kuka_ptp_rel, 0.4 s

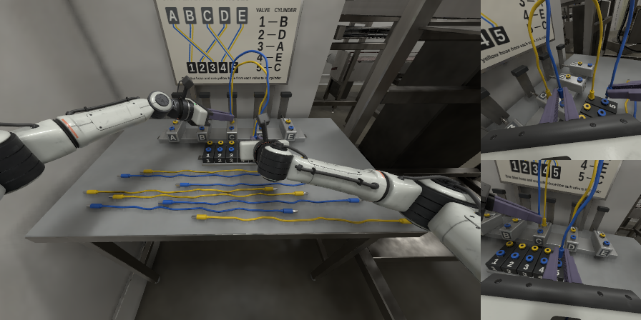R joints 66 26 -78 108 7 -80 77, 624 -54 104, 91 6 -42, 7 -100 0, 12. L joints 86 30 -92 64 128 -27 -44, 730 45 137, 55 -72 -42, -79 -61 0, 12. Torso joints 307. Base. Head 0 43. Camera 153 0 442, 73 0 -68, 0 -100 0

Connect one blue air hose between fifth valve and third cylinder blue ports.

R: PTP_REL {A1 -1.72, A2 -0.04, A3 -0.81, A4 -0.88, A5 -2.12, A6 1.26, A7 0.92}
R: GRIP(7.2)
L: PTP_REL {A1 -2.44, A2 -0.69, A3 1.44, A4 -1.34, A5 -0.10, A6 0.22, A7 -2.11}
L: GRIP(7.4)
